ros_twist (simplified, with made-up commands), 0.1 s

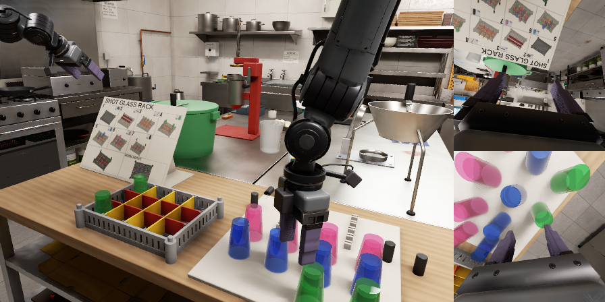R 99 -489 969, 0 0 -100, -76 -64 0, 61. L 423 309 1216, 77 0 -64, 0 100 0, 94. Base. Camera -406 -550 1307, 88 36 -31, 38 -92 3

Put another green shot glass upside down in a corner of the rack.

right_twist: {linear: {x: -0.038, y: -0.077, z: 0.000}, angular: {x: 0.00, y: 0.00, z: 0.00}}
right_gripper: {position: 0.061}
left_twist: {linear: {x: 0.000, y: 0.000, z: 0.000}, angular: {x: 0.00, y: 0.00, z: 0.00}}
left_gripper: {position: 0.094}
cmd_vel: {linear: {x: 0.000, y: 0.000}, angular: {z: 0.00}}
